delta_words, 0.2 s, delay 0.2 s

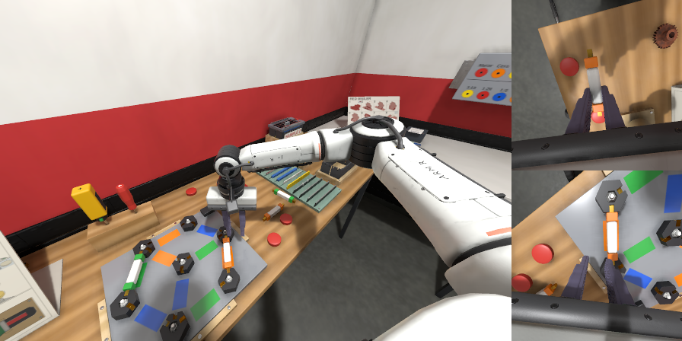R -63 465 339, -1 100 0, -100 -1 0, 31. L -726 430 -324, -1 100 0, -61 -1 79, 19. Base. Head -26 34. Camera 545, 0 56 83, 100 0 0

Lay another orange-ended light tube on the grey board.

R right 44 up 4 away 48 cw 16 L right 62 up 42 away 47 cw 7 close 10 B500500500
